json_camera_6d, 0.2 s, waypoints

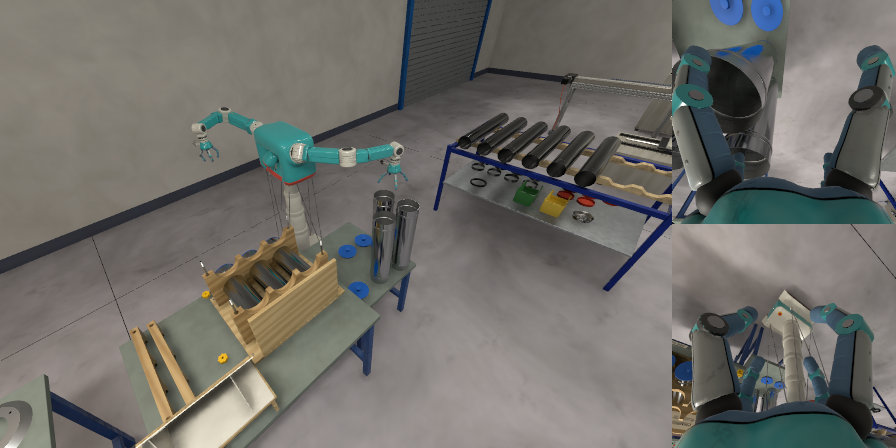R -897 -473 2010, 10 78 62, 85 -39 35, 76, tips 0 -44 123, 44 0 123, 0 44 123, -44 0 123. L 349 -260 1721, 4 77 64, -7 -64 77, 126, tips 0 87 114, 86 0 114, 0 -86 115, -87 0 115. Base. Camera 1464, -4 -77 -64
{"right": {"position": [-0.897, -0.473, 2.010], "rotation": [-0.519, -0.495, 0.697, 0.849, -0.393, 0.354], "gripper": 0.076, "thumb": [0.000, -0.044, 0.123], "index": [0.044, 0.000, 0.123], "middle": [0.000, 0.044, 0.123], "ring": [-0.044, 0.000, 0.123]}, "left": {"position": [0.349, -0.260, 1.721], "rotation": [-0.997, 0.075, -0.024, -0.066, -0.636, 0.769], "gripper": 0.126, "thumb": [0.000, 0.087, 0.114], "index": [0.086, 0.000, 0.114], "middle": [0.000, -0.086, 0.115], "ring": [-0.087, 0.000, 0.115]}, "base": [0.000, 0.000, 0.000]}

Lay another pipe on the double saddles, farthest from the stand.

{"right": {"position": [-0.897, -0.473, 2.010], "rotation": [-0.519, -0.495, 0.697, 0.849, -0.393, 0.353], "gripper": 0.076, "thumb": [0.000, -0.045, 0.123], "index": [0.045, 0.000, 0.123], "middle": [0.000, 0.045, 0.123], "ring": [-0.044, 0.000, 0.123]}, "left": {"position": [0.349, -0.262, 1.723], "rotation": [-0.997, 0.075, -0.024, -0.066, -0.634, 0.771], "gripper": 0.126, "thumb": [0.000, 0.086, 0.115], "index": [0.086, 0.000, 0.115], "middle": [0.000, -0.087, 0.115], "ring": [-0.087, 0.000, 0.115]}, "base": [0.020, 0.003, -0.080]}
